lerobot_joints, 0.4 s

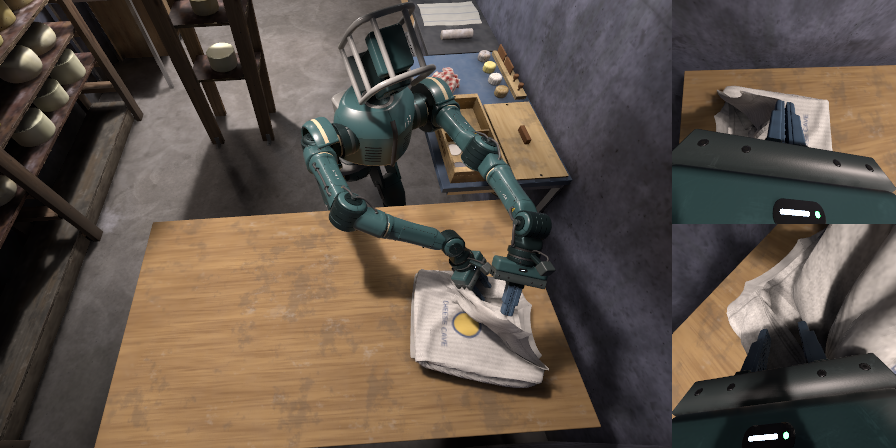R joints 104 12 -117 76 -106 35 53, 649 26 77, 62 34 -71, 47 -88 0, 40. L joints 100 -9 -63 16 -97 59 -18, 736 -47 250, 56 -50 -66, -66 -75 0, 2. Torso joints 276. Base. Camera 786 -506 1060, -48 21 -85, 45 89 -3
{"right_j1.pos": 103.9, "right_j2.pos": 11.7, "right_j3.pos": -117.0, "right_j4.pos": 75.9, "right_j5.pos": -106.1, "right_j6.pos": 35.4, "right_j7.pos": 52.6, "right_grip.pos": 36, "left_j1.pos": 99.7, "left_j2.pos": -9.3, "left_j3.pos": -63.5, "left_j4.pos": 16.4, "left_j5.pos": -97.1, "left_j6.pos": 59.2, "left_j7.pos": -18.5, "left_grip.pos": 1, "t1.pos": 275.9, "forward.pos": 0.0, "left.pos": 0.0, "turn_left.pos": 0.0}

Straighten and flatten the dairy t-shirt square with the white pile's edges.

{"right_j1.pos": 103.1, "right_j2.pos": 11.6, "right_j3.pos": -117.3, "right_j4.pos": 75.7, "right_j5.pos": -107.3, "right_j6.pos": 34.8, "right_j7.pos": 53.4, "right_grip.pos": 36, "left_j1.pos": 99.7, "left_j2.pos": -9.3, "left_j3.pos": -63.5, "left_j4.pos": 16.4, "left_j5.pos": -97.1, "left_j6.pos": 59.2, "left_j7.pos": -18.5, "left_grip.pos": 0, "t1.pos": 275.9, "forward.pos": -0.1, "left.pos": 0.1, "turn_left.pos": 0.0}
